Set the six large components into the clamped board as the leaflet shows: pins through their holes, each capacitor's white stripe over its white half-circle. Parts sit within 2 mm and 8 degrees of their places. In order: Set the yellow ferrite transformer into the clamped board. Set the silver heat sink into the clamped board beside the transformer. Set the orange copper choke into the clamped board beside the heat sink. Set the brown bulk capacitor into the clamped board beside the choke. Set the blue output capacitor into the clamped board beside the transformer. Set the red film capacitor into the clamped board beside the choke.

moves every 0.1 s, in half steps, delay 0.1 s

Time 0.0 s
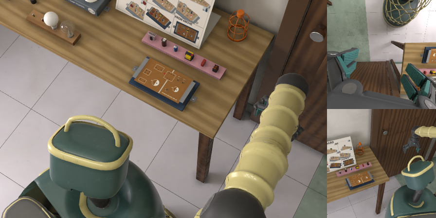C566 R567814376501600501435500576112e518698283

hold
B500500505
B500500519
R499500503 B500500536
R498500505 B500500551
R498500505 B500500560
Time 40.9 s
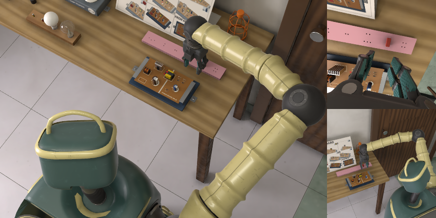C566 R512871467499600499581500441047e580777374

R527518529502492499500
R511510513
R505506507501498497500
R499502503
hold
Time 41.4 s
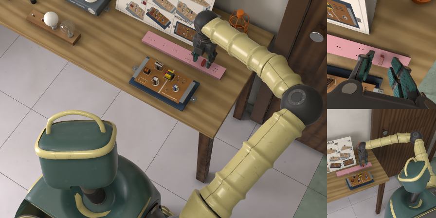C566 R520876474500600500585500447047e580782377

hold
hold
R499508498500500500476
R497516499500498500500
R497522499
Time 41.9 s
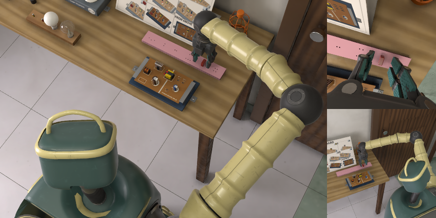C566 R519877474500600500585500448044e580782377

R497522499
R499516498
R500508500500500500477
hold
hold
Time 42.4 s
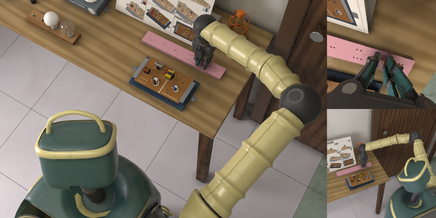C566 R519881474500600500586500448012e580784378

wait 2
R500490500
R497474499500502500500e504494492
R488450496500508500500
R476432494500516500500
R455428486500530500500
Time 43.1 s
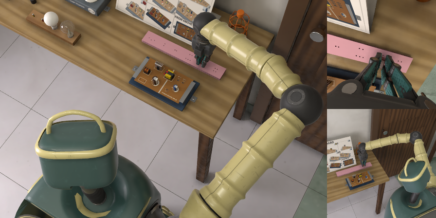C566 R518876474500600500584500446011e580782377

R433438479500546500500e472448499
R412460472500564500500e457448511
R396480469500578500500e443444520
R389492467499582498500e435444525
R391496467500584500500e428446525
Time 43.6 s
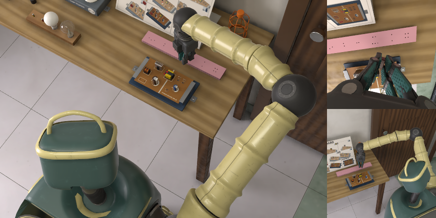C566 R499863468500600501549500413011e570767378

R390502465500586500500e421444524
R388504466500586500500e411444525
R394514470501578502500
R407528471501566502500
R432540477501548502500
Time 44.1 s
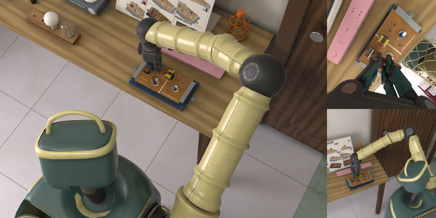C566 R469864458501600500474500404011e547752385

R455546486500532500500
R476536494500518500500e477510519
R491522499e495512510
R499510498e501506504
R500506500e501502502
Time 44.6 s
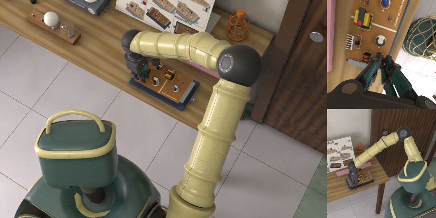C566 R458874455501600500448500414011e535750390

R498502501e501502502
hold
hold
R503502501500502500500
R501506502
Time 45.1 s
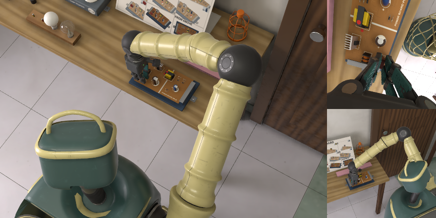C566 R458874455500600500449500414011e535751391

R501508502
hold
R500504500
R500504500
R500504500
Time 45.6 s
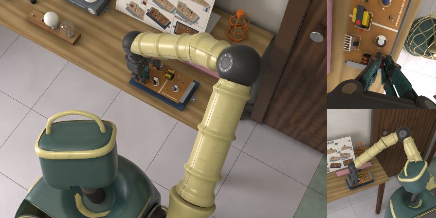C566 R458876455500600500448500415011e535751391

R500504500
hold
hold
R498500501
hold
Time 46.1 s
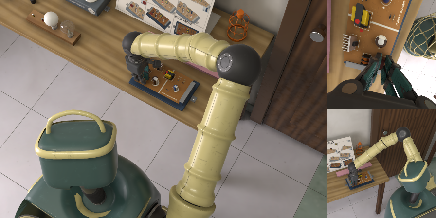C566 R458877455500600500448500415011e535752392

hold
hold
R500502500
R500504500500500500514
R500502500500500500508
hold
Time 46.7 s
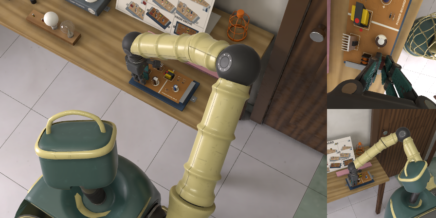C566 R458877455500600500448500415018e534752392

hold
hold
R500490500
R500478500
R499456498
R502438499500500500540
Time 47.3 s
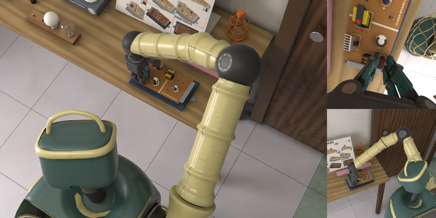C566 R458875455500600500448500415020e534751391

R508422499500500500540e520472467
R519414500498500501540e529474462
R536418500498500501540e536474458
R546430498500500500540e538478459
R537452497500500500540
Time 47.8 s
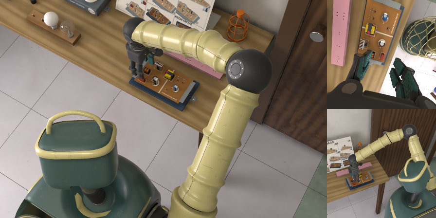C566 R462855455500600500448500415062e540743382

R525470499500500500532
R513486502
R504496501
hold
hold
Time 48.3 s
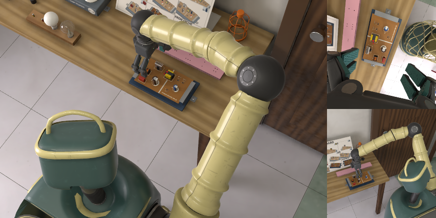C566 R469847455500600500448500415112e545741376

hold
hold
hold
R496500501
hold
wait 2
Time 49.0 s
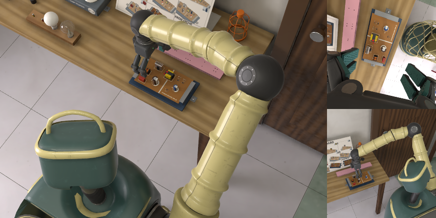C566 R468847455500600500448500415112e545741377

hold
hold
hold
hold
hold
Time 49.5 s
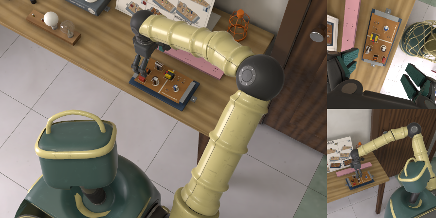C566 R468847455500600500448500415112e545741377

hold
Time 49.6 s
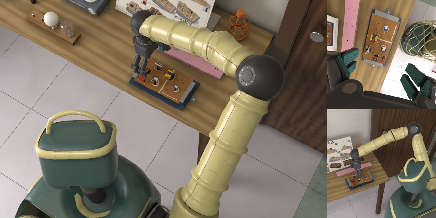C566 R468847455500600500448500415112e545741377

hold
hold
hold
hold
hold
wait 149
done
